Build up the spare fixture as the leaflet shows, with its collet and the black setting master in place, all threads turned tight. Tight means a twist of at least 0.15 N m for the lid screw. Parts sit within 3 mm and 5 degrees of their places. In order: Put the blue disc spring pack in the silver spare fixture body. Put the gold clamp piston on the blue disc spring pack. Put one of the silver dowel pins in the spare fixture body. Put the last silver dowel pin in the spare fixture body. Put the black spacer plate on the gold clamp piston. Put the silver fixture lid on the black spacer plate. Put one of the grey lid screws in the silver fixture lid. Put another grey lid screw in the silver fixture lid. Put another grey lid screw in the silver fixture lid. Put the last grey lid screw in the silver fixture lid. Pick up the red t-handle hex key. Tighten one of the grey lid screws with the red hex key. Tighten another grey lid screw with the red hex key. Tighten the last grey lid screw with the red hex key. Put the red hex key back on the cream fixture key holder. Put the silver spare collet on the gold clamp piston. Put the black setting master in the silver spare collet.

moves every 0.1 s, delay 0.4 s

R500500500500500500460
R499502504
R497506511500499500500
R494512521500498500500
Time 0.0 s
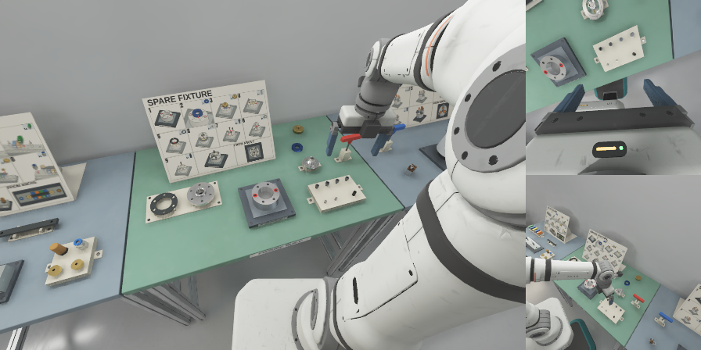C550 R557602353500600500600500500110e536515268

R490518530500497500500
R488523538500496500500
R486526544500495500500
R486528547500494500500
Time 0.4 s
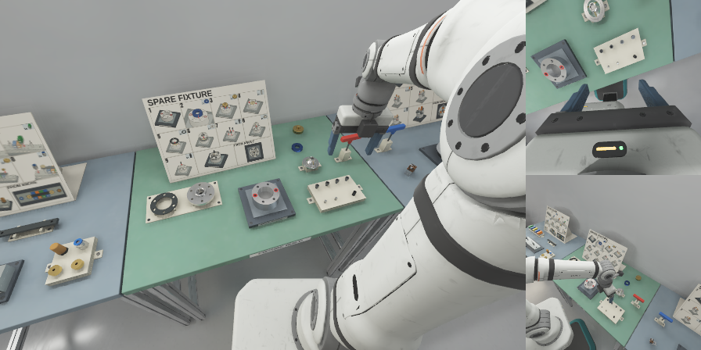C550 R556604356500600500600500501088e536515270

R486528547500493500500
R486528547501493501500
R486528547501493501500
R485528547501493500500
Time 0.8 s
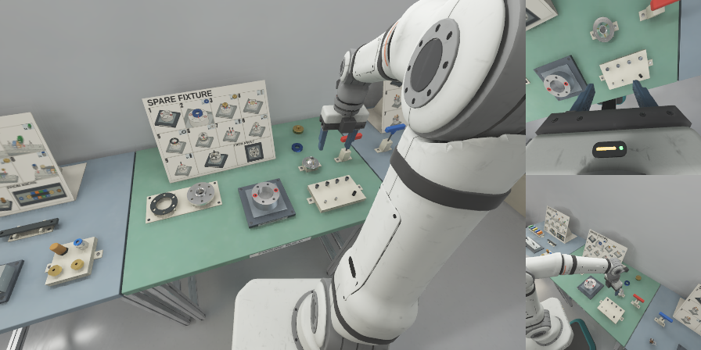C550 R550614373501600500600499508070e538517287

R485528547501493500500
R485528547501493500500
R487529547500494500500
R487530543500495500500
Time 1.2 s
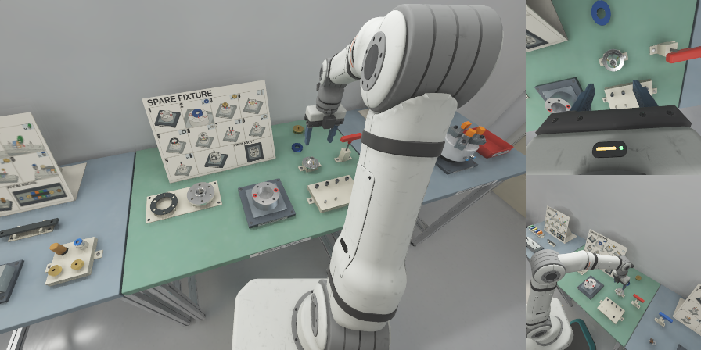C550 R545626393500600499598500518070e538525308

R489531537501497501500
R492529526501498501500
R496526516501499500500
R498519508
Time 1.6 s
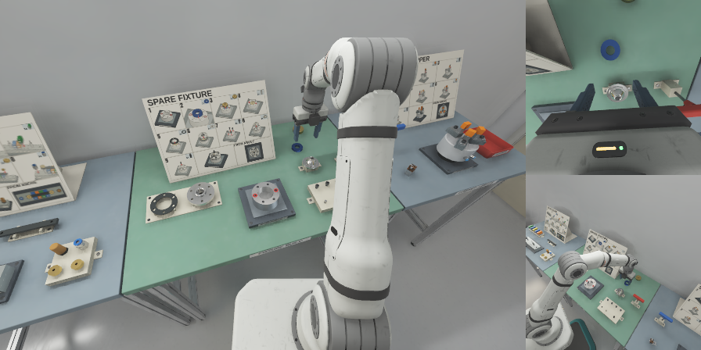C550 R539638413501600499596500527070e537538328

R499512502
R500505500
hold
hold
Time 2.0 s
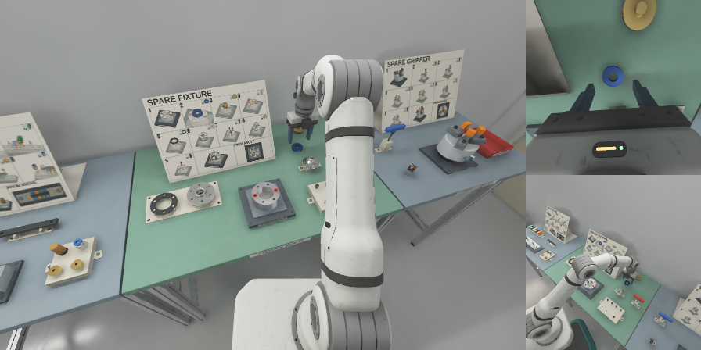C550 R536650423500600499596500530070e535550340

hold
R500501500
R500508500
R499515500
R499517500
R500515500
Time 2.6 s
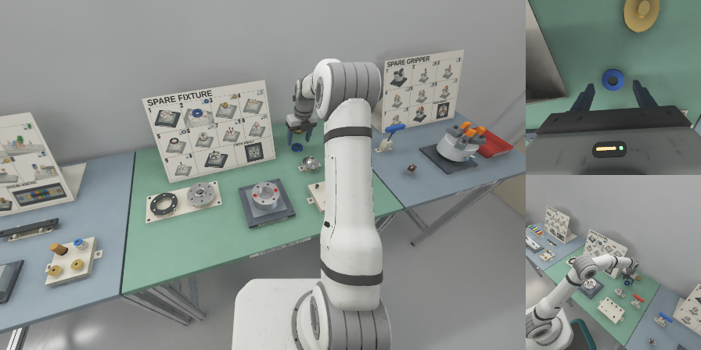C550 R535652423500600500596500530070e535551341

R500508500
R500503500
R500500500
hold
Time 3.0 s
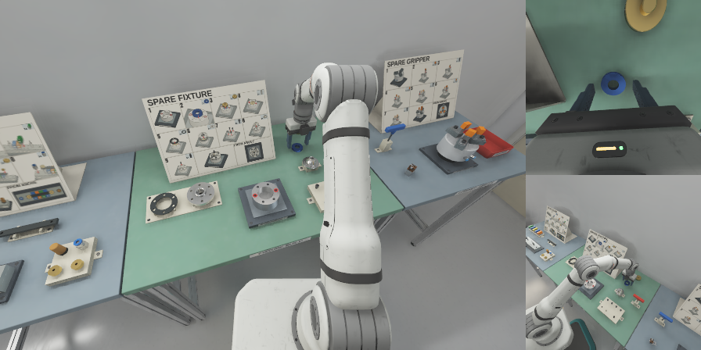C550 R535657423500600500596500530070e535553343

R500499500500500500468
hold
hold
hold
hold
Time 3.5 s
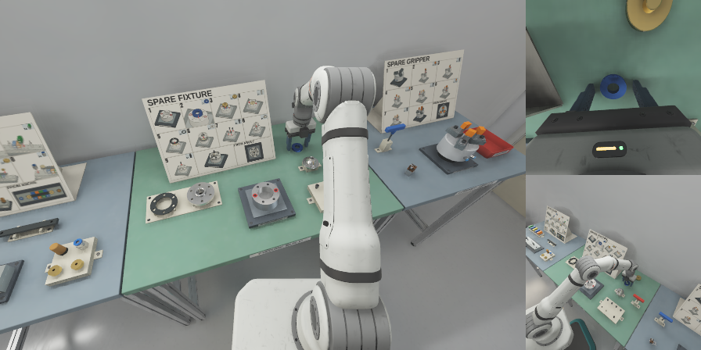C550 R535660423500600500596500530070e535554344

hold
hold
hold
R500493499
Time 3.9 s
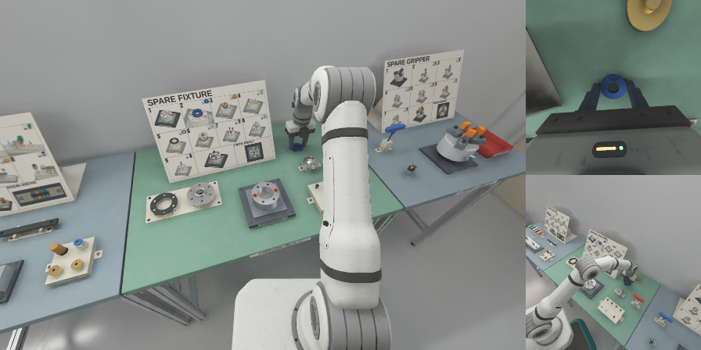C550 R535659423500600500596500530048e535554344

R499485498
R497475493
R493469485
R487469473
R482474463
R479481457
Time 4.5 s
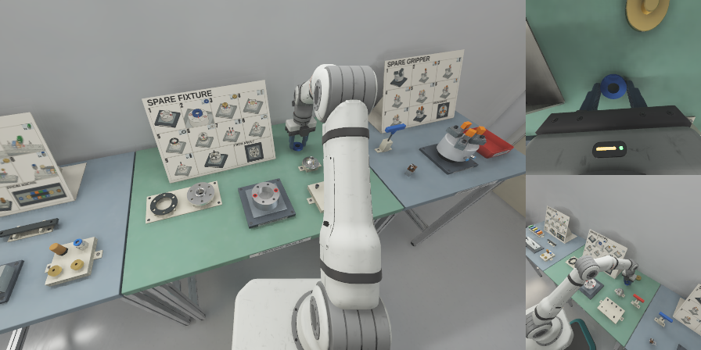C550 R535657423500600500596500530047e535553342

R478487455
R477490454
R477491454
R477490453
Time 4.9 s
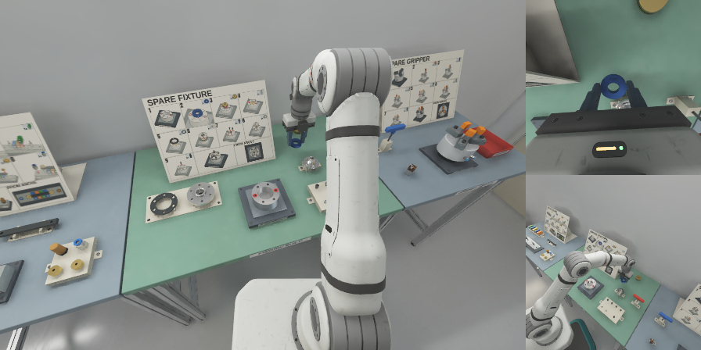C550 R530645413500600500596500530047e532541332

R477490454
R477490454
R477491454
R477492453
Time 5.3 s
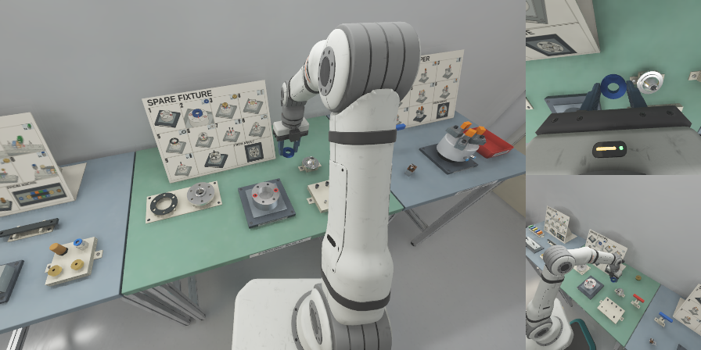C550 R520640393500600500596500530047e529530317

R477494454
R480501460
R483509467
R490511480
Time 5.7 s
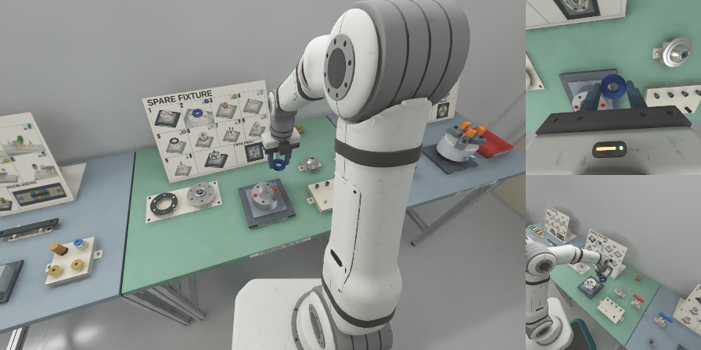C550 R511636373500600500596500530047e527522301

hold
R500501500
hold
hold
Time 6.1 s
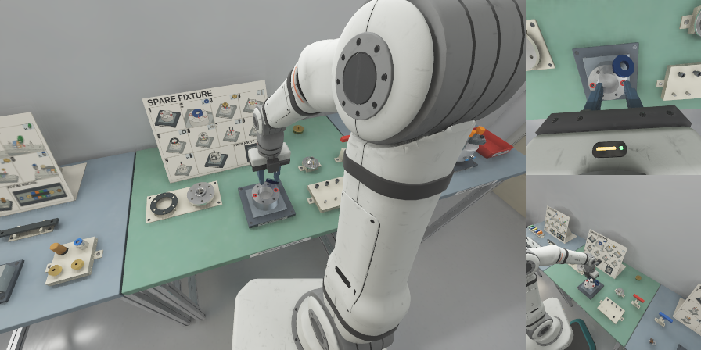C550 R502637356500600500596500530038e526518290

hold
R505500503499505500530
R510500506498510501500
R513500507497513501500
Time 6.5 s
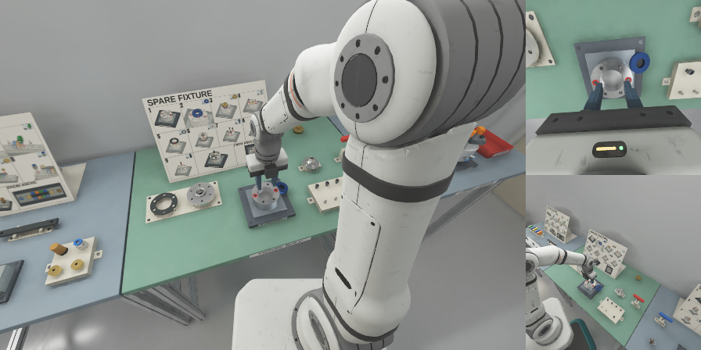C550 R501638354500600500596500530038e525518290

R512500507496515501500
R510501506496515502500
R509501506497515502500
R509500506497515502500
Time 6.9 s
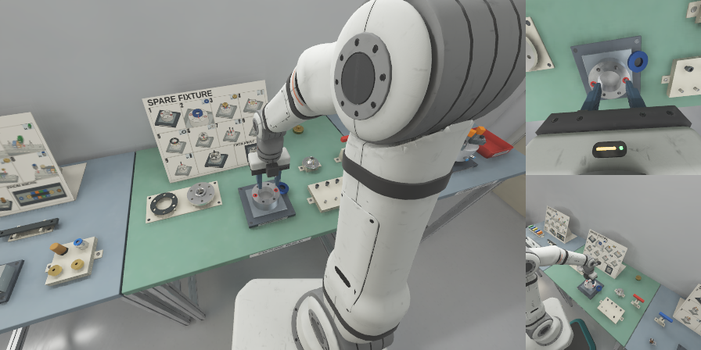C550 R503638356499600499597501523049e526519291

R508500505497515502500
R508501505497515503500
R508500505497515503500
R509500506498515503500
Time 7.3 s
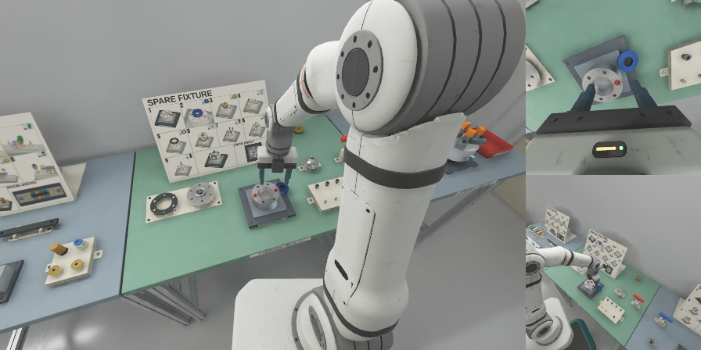C550 R508639358496600494600504501068e527520294

R508500506498515503500
R508501506498515503500
R508503507498515503500
R509505507498515503500
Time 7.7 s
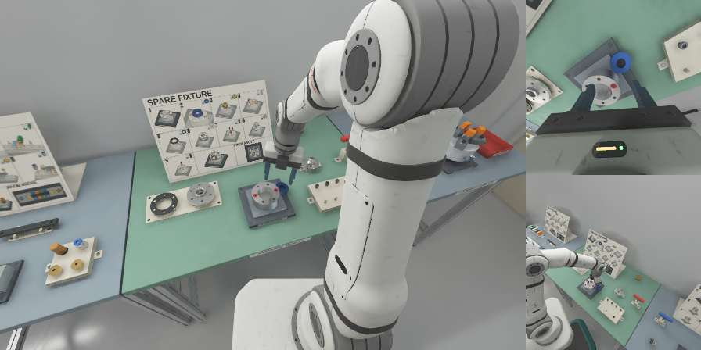C550 R511639361490599491597508478068e529520297

R509507507498515503500
R506511505499513503500
R503514504499511502500
R500513502499506501500
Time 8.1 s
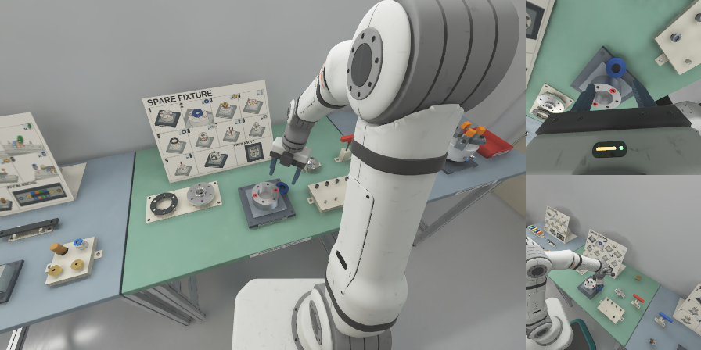C550 R515639363483598491589511456068e531521300

R499509500500502501500
R499504499
hold
hold
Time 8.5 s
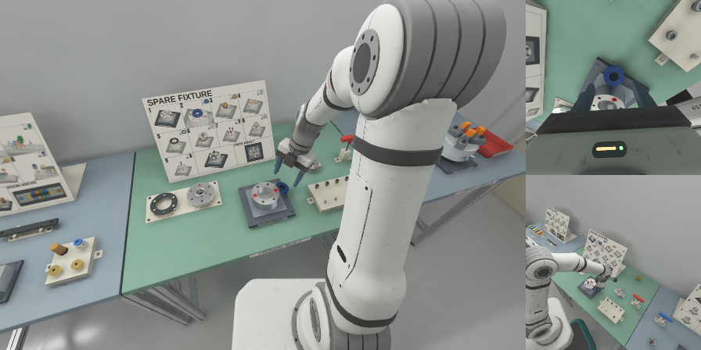C550 R517644366478597492579513440068e533523304

R499505499
R499511498
R497516498500500501500
R497518498
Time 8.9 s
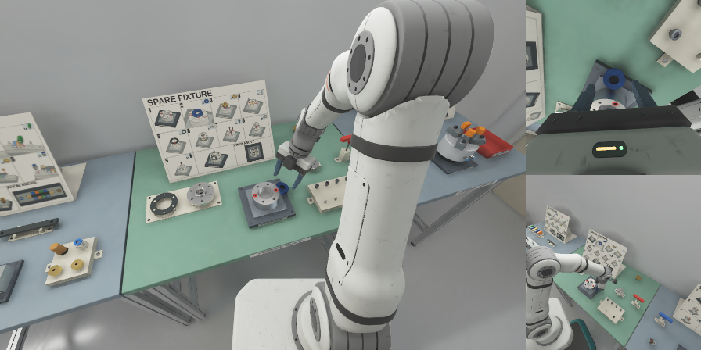C550 R517646366477597493577514438068e533524305

R497516498
R497511499
R498505499
hold
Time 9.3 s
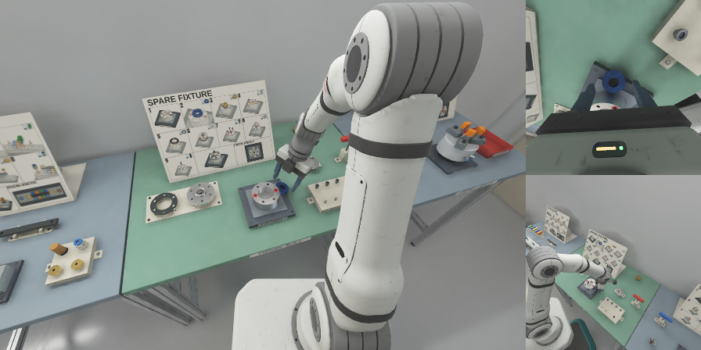C550 R516650365476597493577514438068e533525308

R500500500
hold
R500500500500500500470
hold
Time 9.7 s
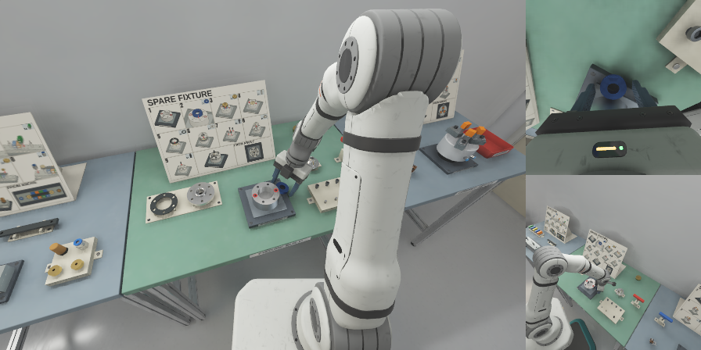C550 R515655365476597493577515438068e532526311

hold
hold
hold
hold
hold
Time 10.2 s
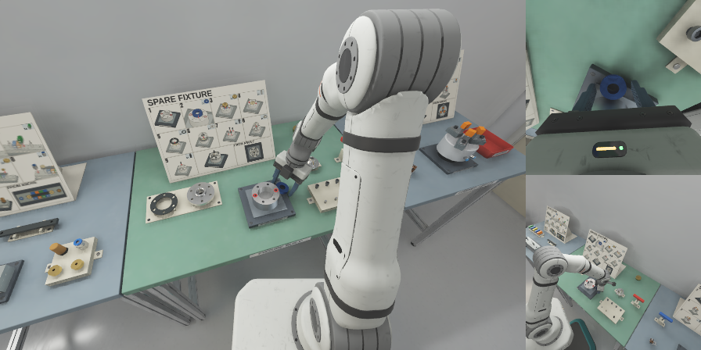C550 R515655365476597493577515438060e532526311

hold
R501492501
R503485501
R504478501501496499500
R505476500501492498500
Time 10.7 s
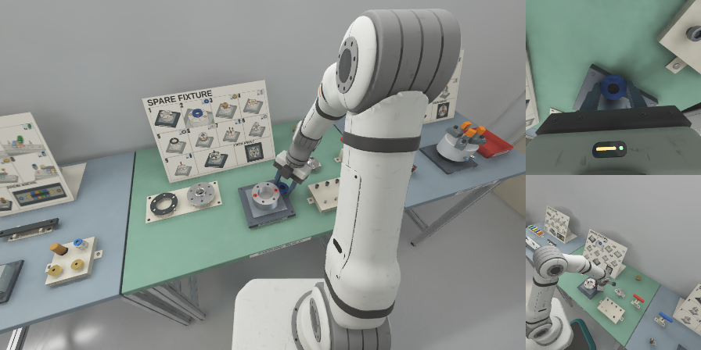C550 R515655365476597493577515438047e532526311

R503478499501489497500
R502481499501487497500
R499485498501486497500
R497487496501486497500
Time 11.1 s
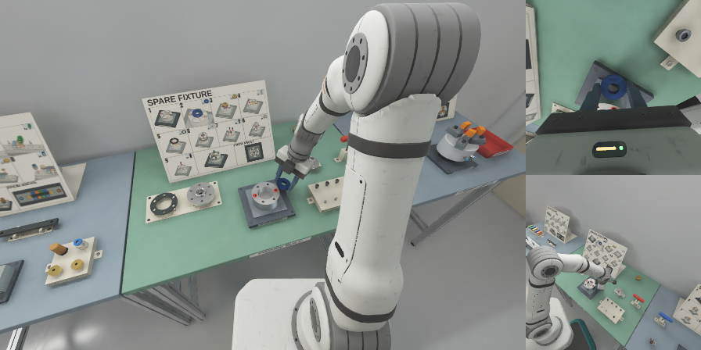C550 R516649365477597493580514441047e533525307

R494490494502486497500
R493492494502486497500
R492495494502486497500
R491498494502486497500
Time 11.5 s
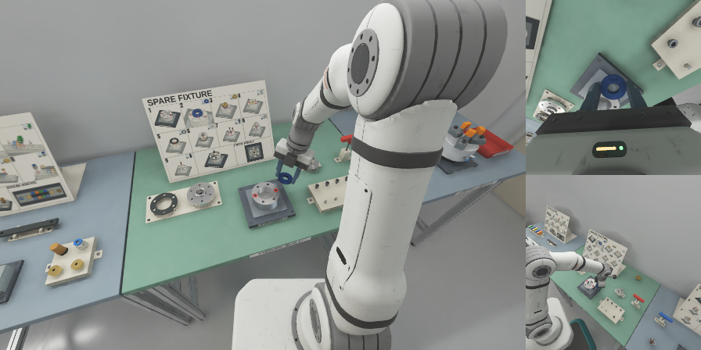C550 R517641364483598490590511458047e532522302

R490499493503486497500
R490499493503486498500
R491500493503486498500
R491501493503486498500
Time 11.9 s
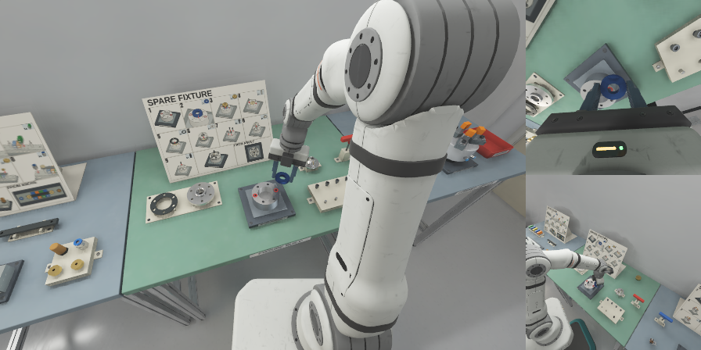C550 R514638362490599490597508478047e530521298

R489500493503486498500
R488500493503486498500
R487501492503486498500
R487502491503487499500
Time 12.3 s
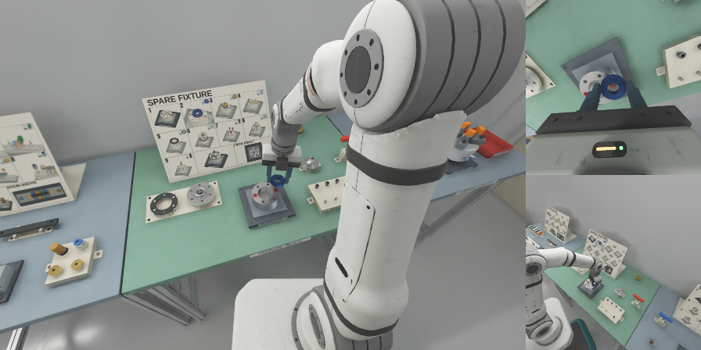C550 R510639359495600493600505499047e528520295

R487505491503489499500
R488508493502492499500
R493509496501496500500
R498507499
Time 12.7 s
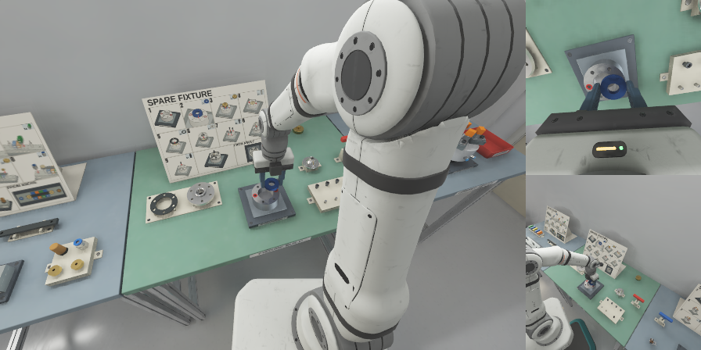C550 R505639356499600497598501520047e526519292

R500503499
hold
hold
hold
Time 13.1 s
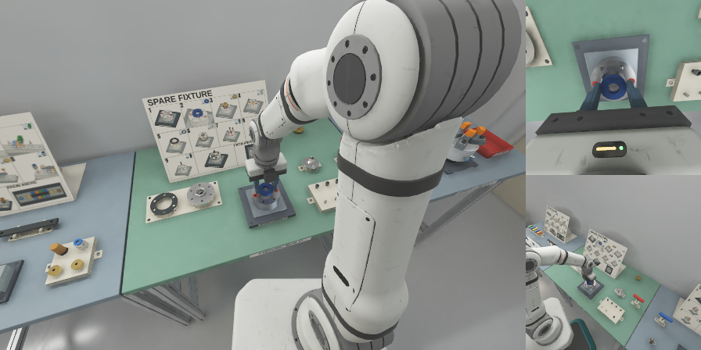C550 R501642353500600500596500530047e524519291

R500500500
R500501500
R500503500
R500504500
R500504500
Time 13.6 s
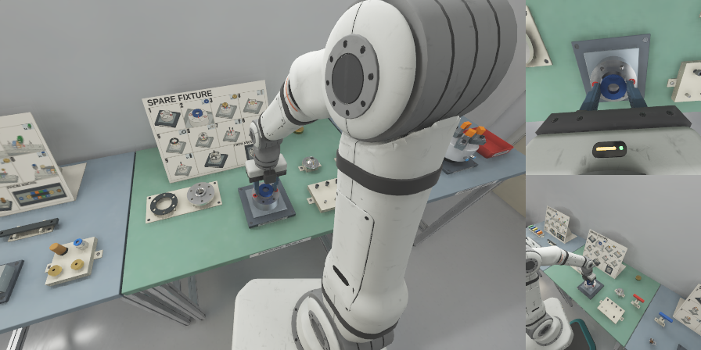C550 R501643353500600500596500529047e524519292

R500504500
R500504500
hold
hold
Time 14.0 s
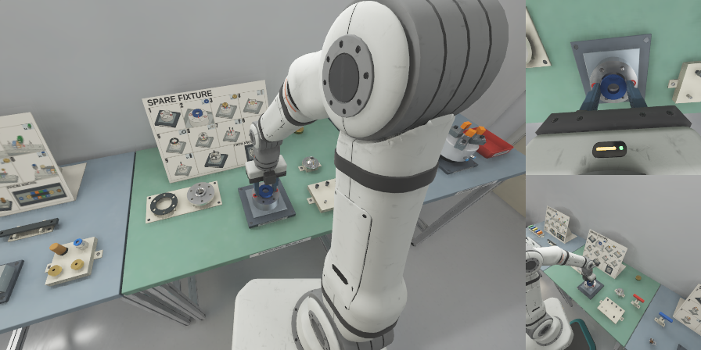C550 R501644353500600500596500529047e524519293

hold
R500500500500500500510
R500500500500500500509
hold
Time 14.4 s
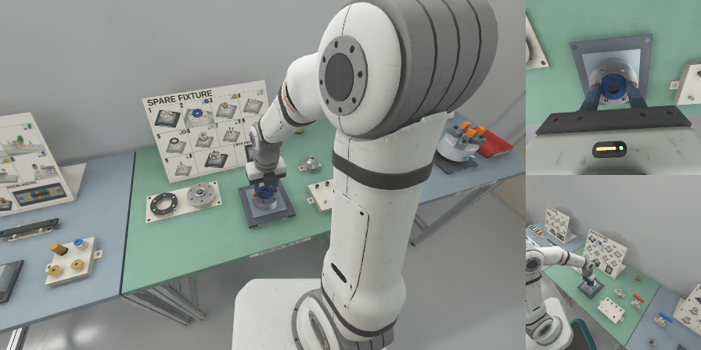C550 R501646353500600500596500529047e523520294

hold
hold
hold
hold
hold
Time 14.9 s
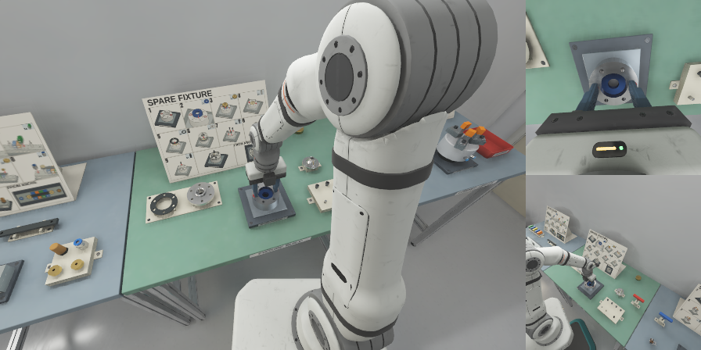C550 R501646353500600500596500529056e523520294

R500493500
R501484501
R504475507
R507471517
R512478532
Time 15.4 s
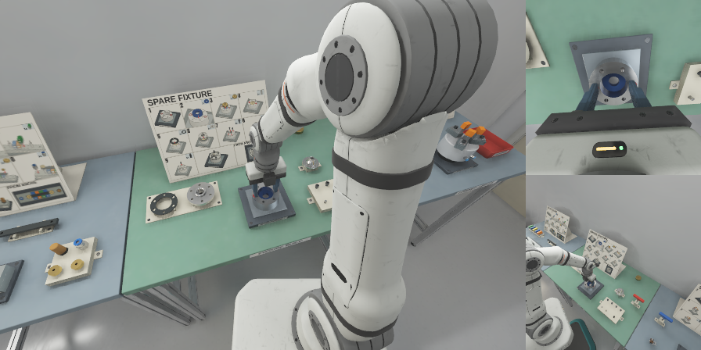C550 R501645353500600500596500529056e523520294

R517488544
R520498550
R520502550500500500480
R519503549
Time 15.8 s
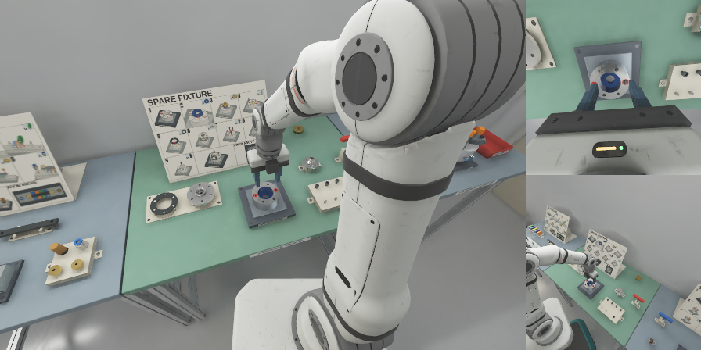C550 R503635358500600500596500529056e526518290

R519504550
R520504550
R520504550
R520504550
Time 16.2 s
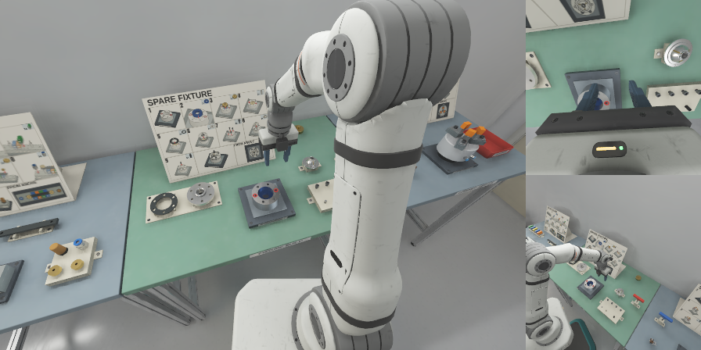C550 R511634379499600499596501529056e526523303

R519504550
R519504549
R519504549
R520504549
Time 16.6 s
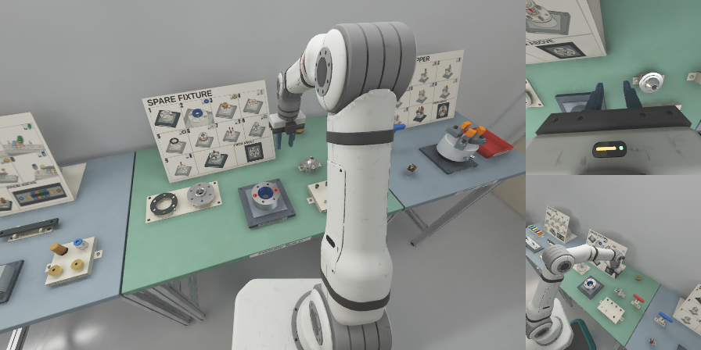C550 R519635401500600499596501529036e528531319

R519504549
R519505549
R519506549
R517510544
